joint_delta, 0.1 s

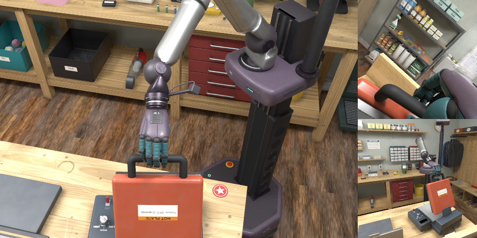R joints 11 41 39 79 32 26 -70, 652 281 421, 18 29 -94, 51 79 34, 18, tips 15 30 125, 21 62 126, 4 62 126, -13 64 123, -28 63 109. Torso joints 923. Camera 942 818 1209, -37 -58 -72, -84 54 0

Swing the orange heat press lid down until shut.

R521502517517508490480494t500506499i500497500m500499499r500496499l501498500
